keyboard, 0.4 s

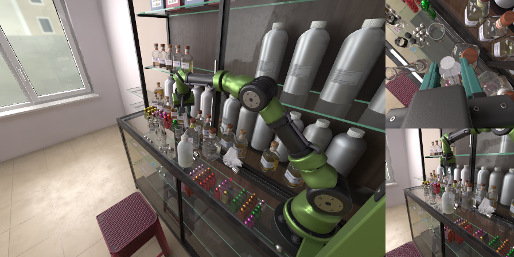R -43 344 724, -1 88 47, 99 -7 15, 37. Camera 570, 0 52 85, 100 0 0

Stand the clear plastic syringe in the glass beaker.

> a28 f16 w70 i13 e6 j5 x7
